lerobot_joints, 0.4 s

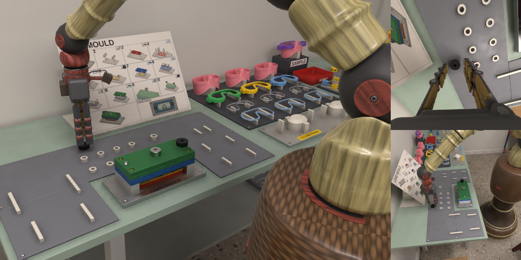R joints 14 48 23 58 0 51 -55, 751 -174 51, -1 0 -100, -66 75 1, 43. Torso joints 239. Base. Camera 108 604 573, 32 -83 -46, -93 -38 4
{"j1.pos": 13.6, "j2.pos": 48.4, "j3.pos": 22.9, "j4.pos": 58.3, "j5.pos": -0.1, "j6.pos": 50.7, "j7.pos": -55.0, "grip.pos": 32, "t1.pos": 238.6, "forward.pos": 0.0, "left.pos": 0.0, "turn_left.pos": 0.0}

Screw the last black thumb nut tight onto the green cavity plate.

{"j1.pos": 13.6, "j2.pos": 48.8, "j3.pos": 22.8, "j4.pos": 57.8, "j5.pos": 0.0, "j6.pos": 50.3, "j7.pos": -57.7, "grip.pos": 32, "t1.pos": 238.7, "forward.pos": 0.1, "left.pos": 0.0, "turn_left.pos": 0.0}
